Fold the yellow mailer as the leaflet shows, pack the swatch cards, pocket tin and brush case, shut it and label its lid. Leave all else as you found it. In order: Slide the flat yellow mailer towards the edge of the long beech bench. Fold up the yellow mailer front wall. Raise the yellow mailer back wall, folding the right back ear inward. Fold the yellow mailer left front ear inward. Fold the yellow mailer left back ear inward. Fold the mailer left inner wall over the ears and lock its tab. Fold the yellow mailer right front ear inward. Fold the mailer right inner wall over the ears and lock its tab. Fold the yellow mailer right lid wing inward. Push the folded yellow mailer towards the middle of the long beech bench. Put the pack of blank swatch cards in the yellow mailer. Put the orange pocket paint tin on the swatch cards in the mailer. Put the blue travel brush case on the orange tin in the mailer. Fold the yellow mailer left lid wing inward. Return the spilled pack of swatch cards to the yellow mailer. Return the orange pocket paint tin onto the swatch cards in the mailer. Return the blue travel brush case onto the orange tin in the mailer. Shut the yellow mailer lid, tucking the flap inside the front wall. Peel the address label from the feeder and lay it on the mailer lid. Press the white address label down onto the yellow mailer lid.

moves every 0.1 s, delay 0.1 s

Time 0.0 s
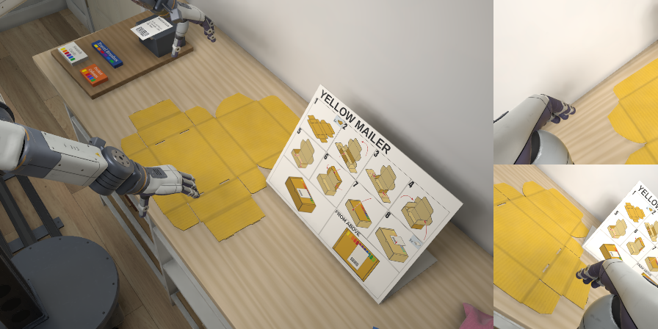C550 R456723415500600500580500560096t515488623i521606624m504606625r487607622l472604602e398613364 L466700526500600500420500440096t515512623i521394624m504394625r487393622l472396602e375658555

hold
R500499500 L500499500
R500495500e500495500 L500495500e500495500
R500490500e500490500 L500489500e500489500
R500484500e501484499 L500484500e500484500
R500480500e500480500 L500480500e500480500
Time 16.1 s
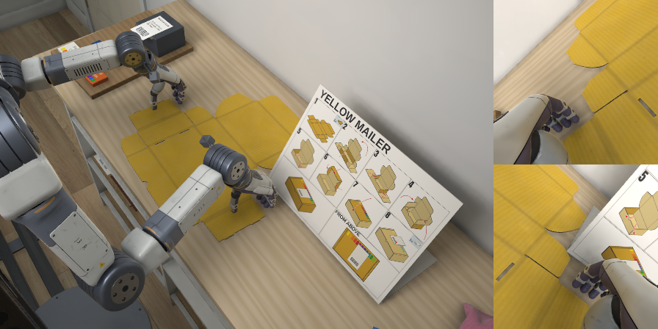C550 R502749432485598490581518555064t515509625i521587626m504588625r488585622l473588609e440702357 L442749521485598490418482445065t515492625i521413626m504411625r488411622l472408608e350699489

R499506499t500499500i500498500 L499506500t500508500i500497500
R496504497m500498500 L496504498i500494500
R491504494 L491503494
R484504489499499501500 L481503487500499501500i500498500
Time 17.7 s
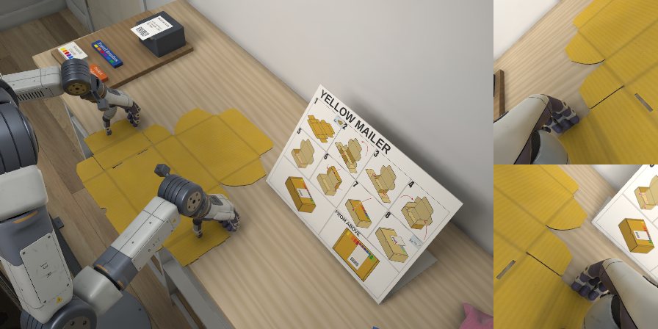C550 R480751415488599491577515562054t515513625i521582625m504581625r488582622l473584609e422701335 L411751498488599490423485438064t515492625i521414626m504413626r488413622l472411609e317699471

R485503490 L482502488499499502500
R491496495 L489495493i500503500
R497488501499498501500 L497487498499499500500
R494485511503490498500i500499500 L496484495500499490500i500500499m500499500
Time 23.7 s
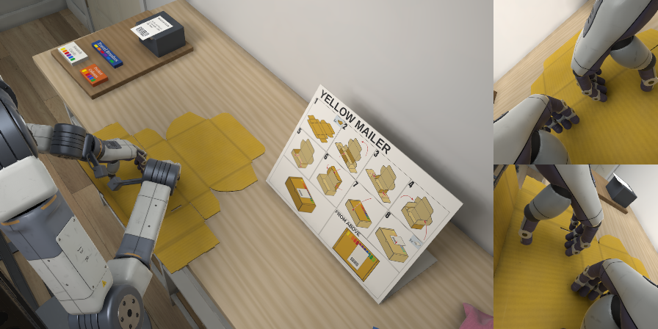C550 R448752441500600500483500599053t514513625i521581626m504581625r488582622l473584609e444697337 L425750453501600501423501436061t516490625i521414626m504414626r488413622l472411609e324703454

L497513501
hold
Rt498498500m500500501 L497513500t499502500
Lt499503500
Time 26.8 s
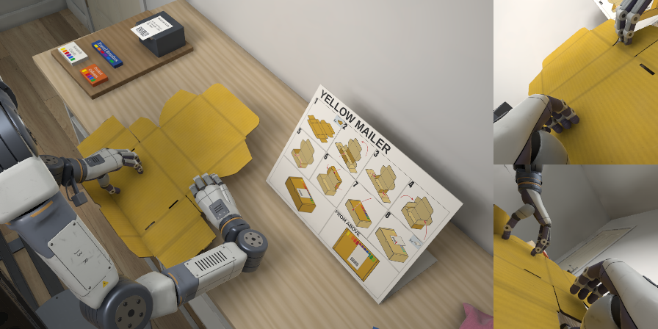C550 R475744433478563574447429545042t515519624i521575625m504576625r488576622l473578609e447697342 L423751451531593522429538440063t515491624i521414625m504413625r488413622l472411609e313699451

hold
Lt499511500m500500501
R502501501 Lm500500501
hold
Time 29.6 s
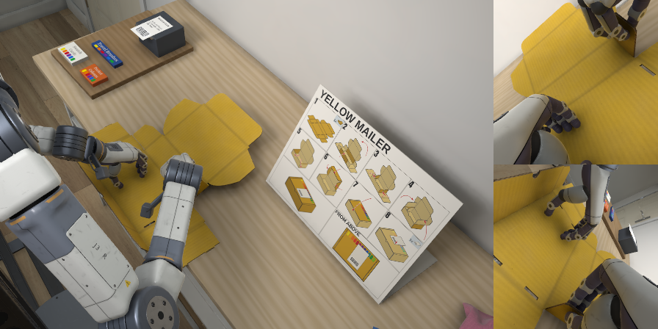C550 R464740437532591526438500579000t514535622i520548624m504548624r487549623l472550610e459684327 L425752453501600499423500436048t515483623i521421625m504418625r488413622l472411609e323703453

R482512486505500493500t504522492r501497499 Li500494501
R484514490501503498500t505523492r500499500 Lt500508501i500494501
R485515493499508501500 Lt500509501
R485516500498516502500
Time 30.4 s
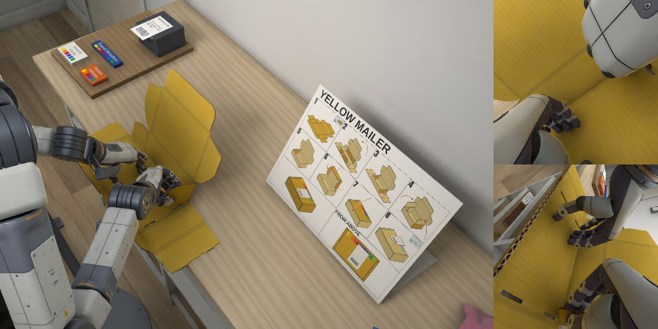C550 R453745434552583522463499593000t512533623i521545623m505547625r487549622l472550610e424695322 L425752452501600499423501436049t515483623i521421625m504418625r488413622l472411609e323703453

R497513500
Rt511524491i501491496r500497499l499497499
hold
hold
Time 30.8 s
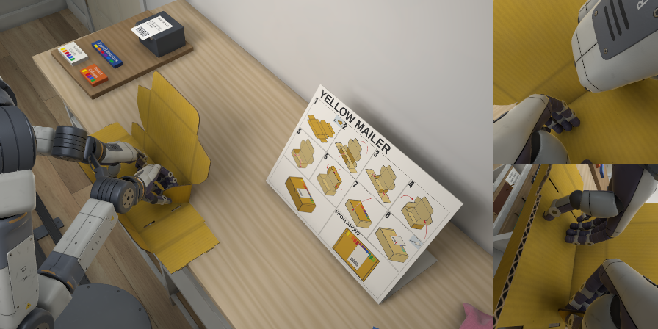C550 R451747435555583511480500598000t511533623i518545623m504547625r487549622l473550610e406698329 L425752453501600499423500436049t515483623i521419625m504417624r488413622l472411609e323703453

Rt512525491l498498499
hold
Rt512525490m501494496l497499500
L502501501500500500500
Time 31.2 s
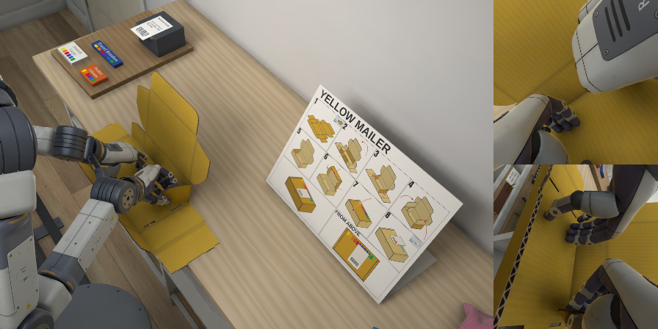C550 R451747435555583511480500598000t512533624i518544623m504547624r487549622l472550609e406698330 L425752453501600499423500436049t515483623i521419625m504417624r488413622l472411609e323703453

hold
L502501501
hold
hold
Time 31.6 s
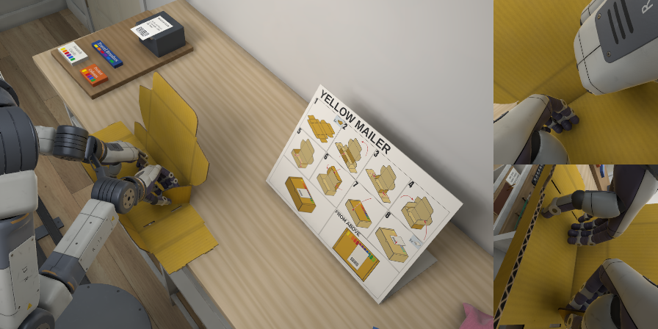C550 R451747435555583511481500598000t513533623i518545623m503547624r487548622l471550610e406699329 L425752453501600499423501436061t515490624i521414625m504416625r488413622l472411609e323703453

L501500500
Rt512524491l497499499
hold
hold
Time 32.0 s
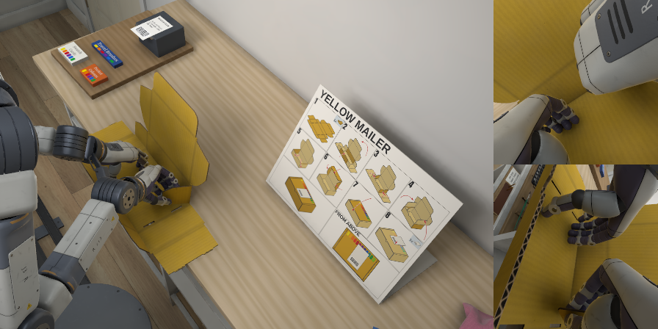C550 R451747435554583511481500598000t513533623i518545624m503547624r487548622l471550610e406698329 L425752453501600499423500436062t515491624i521414625m504415625r488413622l472411609e323703453

R499509498500501500500
R498512497501500499500t512535483i501485492m502491495r501497499l499498500 Lt500502500i500499500m500498500r500499500
R497513497501500498500t512538480i501482491m502490494r501496498l503497500 Lt500505501i500496501m500496500r500497500l500497499
R497513498501499498500t512540479i500481490m502488494 L500498500500500501500t500507500i500493500m500493500r500494500l500495498
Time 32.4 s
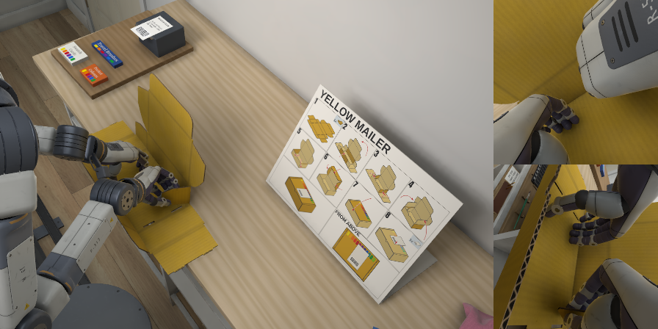C550 R451748435556582512481499598000t514533623i518545624m503546624r487548622l470550609e405698329 L425752453501600499423500436063t515492624i521414625m504414625r488413622l472411609e324703453

R497513498501499499500i498480489l503498499 L500482501500501501500t501506500i500494500m500494500r500494500l500495498e503501509
R497513497501500499500r500498499 L498465502501502500500e501501511
R498511497m501488493r500499500 L494453505500502497500e493498511
L486453509497501493500t500501500e480493512
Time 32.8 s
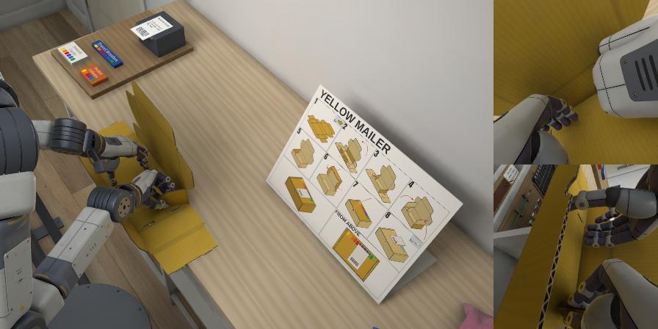C550 R450750435559579515480497598000t515534624i521546624m505546624r487546621l473547608e402697328 L425745453501600500422500437077t515499624i521407625m504407625r488406622l472406607e324703455

R498510498499500502500 L467467517491499487500
L448484523487498481500
R498510498 L438493526484497478500
L438497526484497478500e415417539
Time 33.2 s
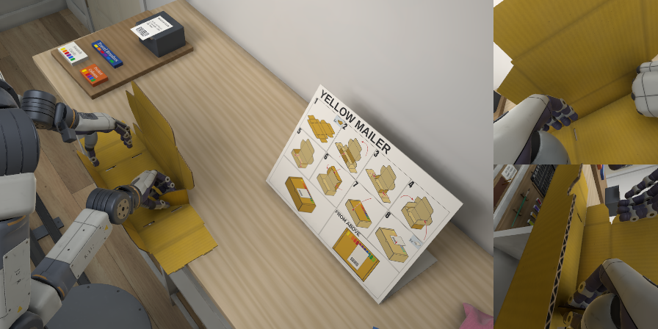C550 R450750435560578516480496598000t515534624i521546624m504546624r487547621l473547608e402697328 L413731459517598490423507436078t515500624i521407625m504407625r488406622l472405607e304694464

L452514524488499484500e446435523
L469533522493500491500e474466503
L488545519497500496500e497499491
L501544513e509516490
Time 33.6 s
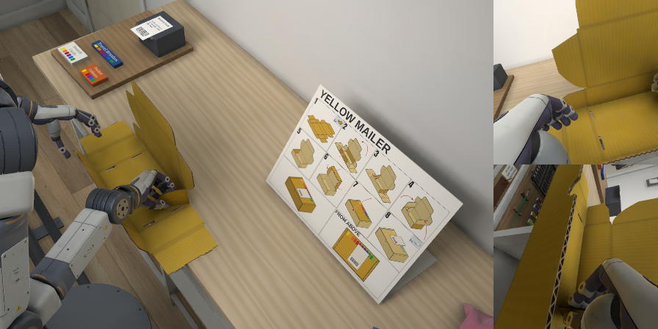C550 R450750435560578516480496598000t515534624i521546624m504546624r487547621l473547608e402697328 L394735468540588475427513433078t515500624i521407625m504407625r488406622l472405607e280669474

L505529507
hold
Rt511540478m501487492
hold
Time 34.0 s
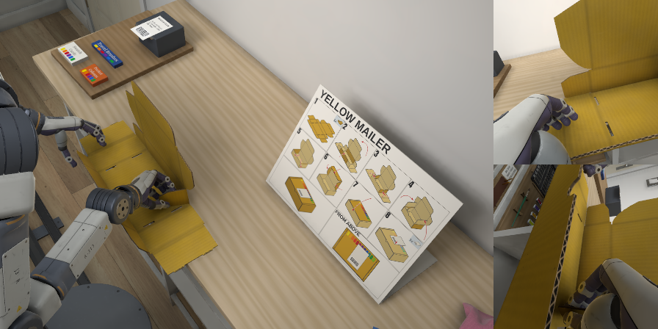C550 R450750435560578516480496598000t515534624i521546624m504546624r487547621l473547608e402697328 L394747471541587474427514433078t515500624i521407625m504407625r488406622l472405607e282674471

hold
R499511498 L509500510500502500500
R499513498 L519501520500504500500
L524501526500498500500
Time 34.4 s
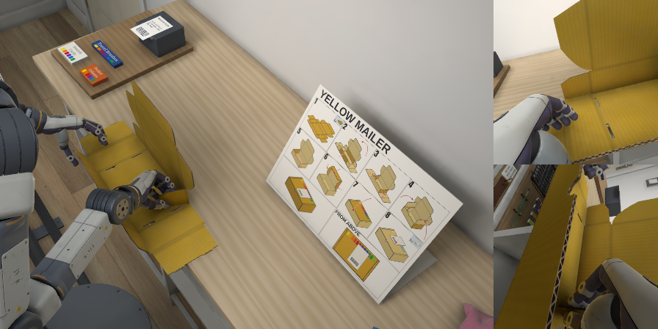C550 R450750435560578516480496598000t515534623i521546624m505546624r487547621l473547608e402697328 L396747474541587473426514434078t515500624i521407625m504407625r488406622l472405607e283674473

Rt506538480m501490495r502495498 L524501524500490500500
L526498515500482500500e516527475
L528496505500477501500e521533456
L527494492500478500500e522532443
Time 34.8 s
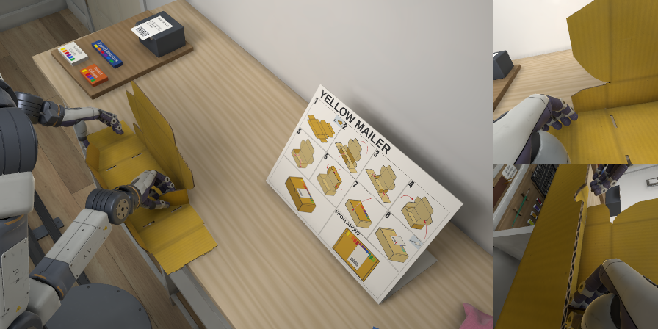C550 R450750435560578516480496598000t513534623i521546624m504546624r488546621l473547608e402697328 L406747482544587480438514423079t515501624i521407625m504407625r488406622l472405607e290681475

L524493482500481500500
L517496474500488500500
L513500469500493500500t502499500
L507506468
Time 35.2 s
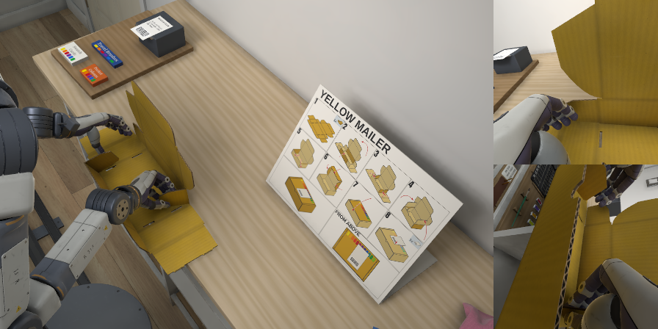C550 R450750435560578516480496598000t513534623i521546624m503546624r488546622l473547608e402697328 L415745474548587490457514411078t514499624i521407625m504407625r488406622l472405607e299691453

L503508470
L501507480t502501500e502498484
L501503495
L501498514t501502500
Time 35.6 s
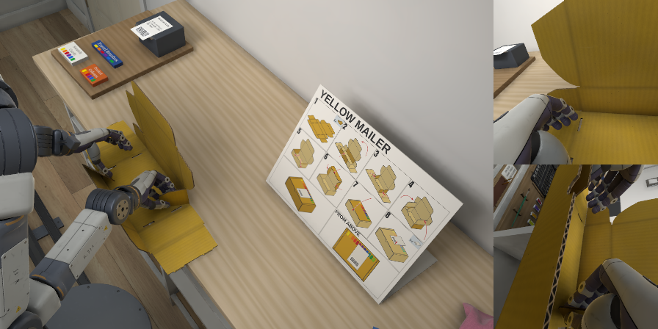C550 R450750435560578516480496598000t513534623i521546624m503546624r488546622l473547608e402697328 L416747464548587491458514410076t515498624i521407625m504407625r488406622l472405607e301692440

L501494528
L502492536
L502492535t499501500
L501495523
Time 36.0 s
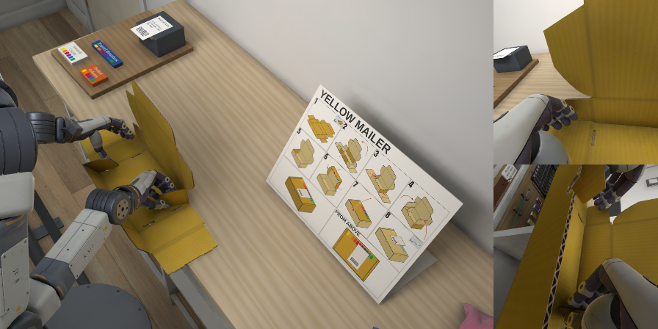C550 R450750435560578516480496598000t513534623i521546624m503546624r488546622l473547608e402697328 L416745475548587491458514410078t516500624i521407625m504407625r488406622l472405607e301692448

L501498509t499500500
hold
hold
hold
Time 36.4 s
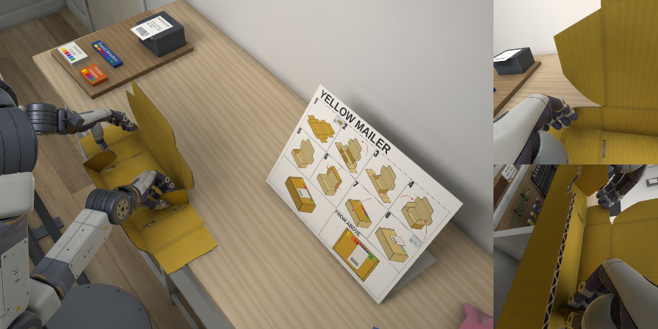C550 R450750435560578516480496598000t513534623i521546624m503546624r488546622l473547608e402697328 L416744479548587491458514410078t515500624i521407625m504407625r488406622l472405607e301692453

hold
hold
L502501501
L502502501
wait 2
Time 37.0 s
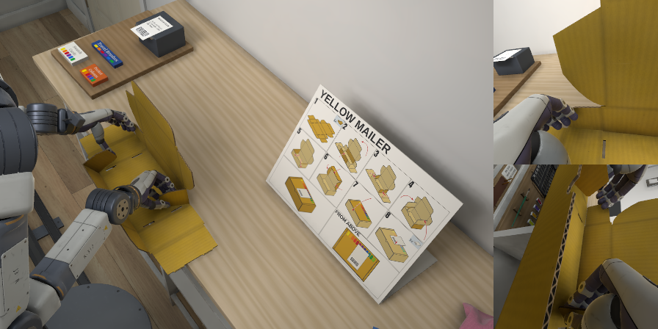C550 R450750435560578516480496598000t513534623i521546624m503546624r488546622l473547608e402697328 L416744479548587491458514410078t515500624i521407625m504407625r488406622l472405607e301693453

hold
L495503510499511503500
L489505520497523506500e487478588
L486506528496528507500e491463610
L485507528496529507500
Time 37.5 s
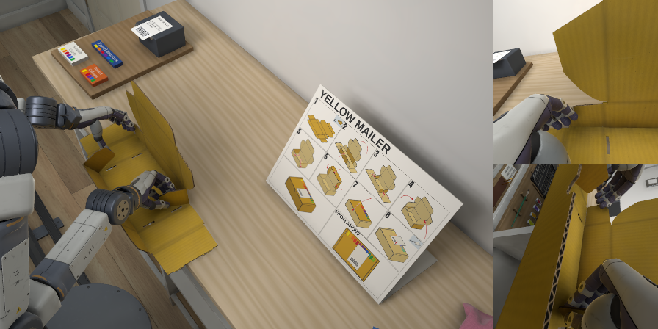C550 R450750435560578516480496598000t513534623i521546624m503546624r488546622l473548608e402697328 L414745482543589483445511417078t515500624i521407625m504407625r488406622l472405607e298689469

L486507526496529507500
L488507525496528508500
L498505529496524507500e530458563
L511504530497518505500e534473544
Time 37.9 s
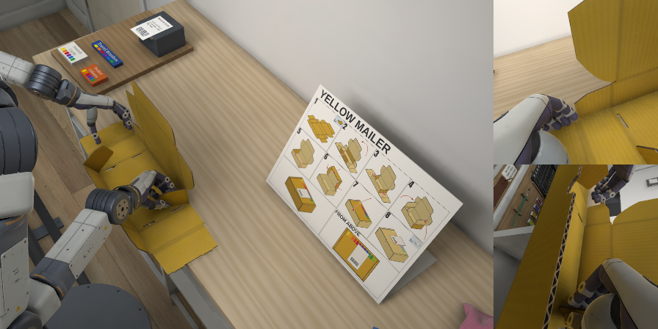C550 R450750435560578516480496598000t513534623i521546624m503546624r488546622l473548608e402697328 L408748491523591465416500445078t515500624i521407625m504407625r488406622l472405607e302670507

L526502513498511503500e532497522
L534501492e527517503
L519501477
L494500478
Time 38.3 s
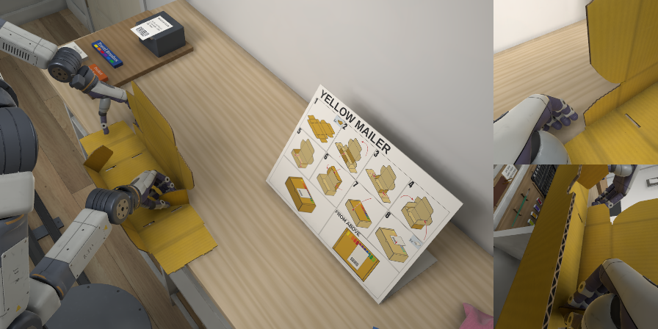C550 R450750435560578515480496598000t513534623i521546624m503546624r488546622l473548608e402697328 L415749496512590459408494461078t515500624i521407625m504407625r488406622l472405607e314667518

L479500481
L480500482
L487501481
R500511498 L491501480500500500500
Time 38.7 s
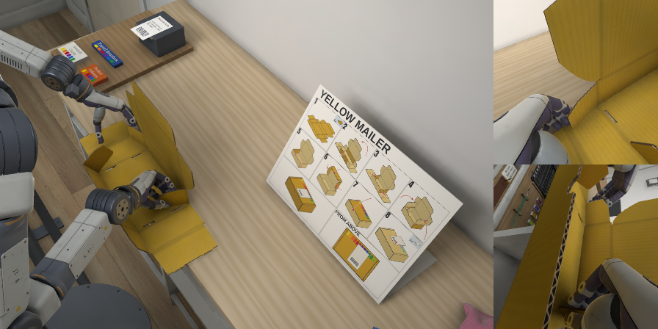C550 R450750435560578516480496598000t513534623i521546624m503546624r488546622l473548608e402697328 L410749488512590459408494461079t515500624i521405625m504407625r488406622l472405607e309669514

R503505500495500507500 L495500480
R506498504492500512500 L498500480i501502501
R506496504493500511500 L504500477i501503501
L509501473
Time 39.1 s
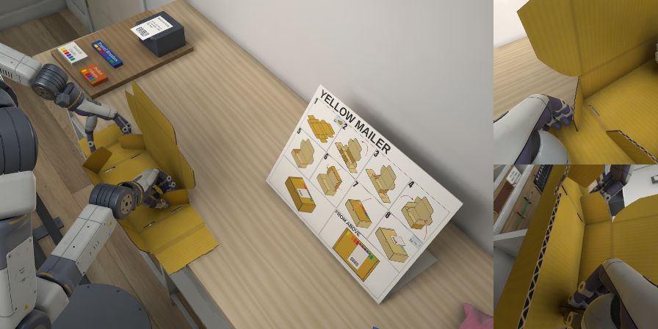C550 R450749435555583512480500598000t514534623i521546624m503546624r489546621l473547608e407699329 L408749480512590459408495461079t515500624i520406625m504407625r488406622l472405607e306671509

L515501472
R500504499 L519500475
L522500481
L524500487i501499499
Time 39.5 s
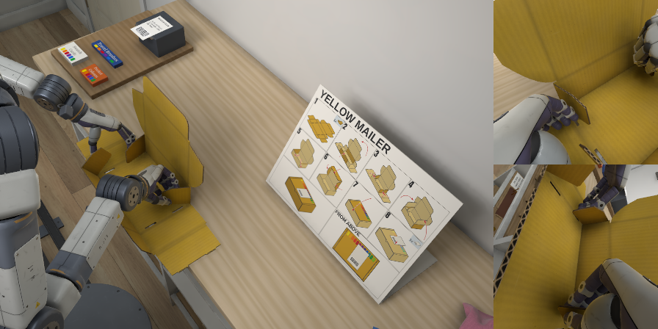C550 R451748436551585509480501598000t514534623i521546624m503546624r488546622l473548608e410699330 L413749469512590459408494461077t515500624i521408626m504407625r488406622l472405607e308680502

L522500494
L518500498
L511500499i500499500
Rt505538480i497478488r500497498 Li499499500m500498500
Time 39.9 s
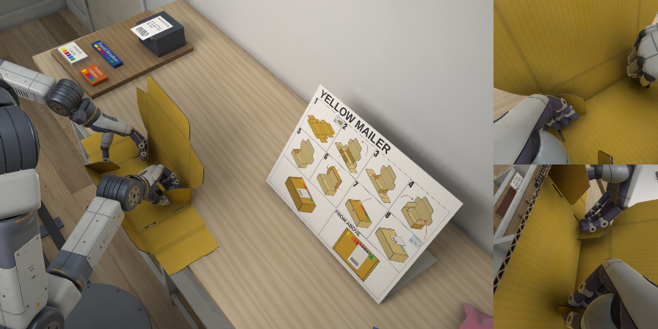C550 R452748436551585509480501598000t514534623i521546624m503546624r489545621l473548608e410699330 L421749466512590459408494461078t514500624i522408625m504408626r488406622l472405607e315686499

hold
Lt502499500
Lm501498499
hold
hold
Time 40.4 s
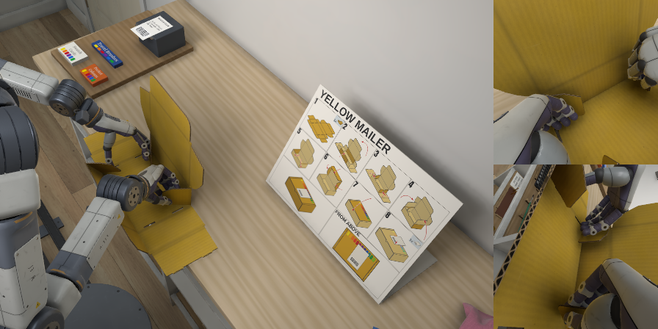C550 R452748435551585509480501598000t514534623i521547624m503545624r488545621l473548608e410699330 L422749466512590459408494461077t515499624i521407625m504407625r488406622l472405607e316686499

Lt501501500
L495498507
L480491522m500498500e483475521
L471485537503499502500
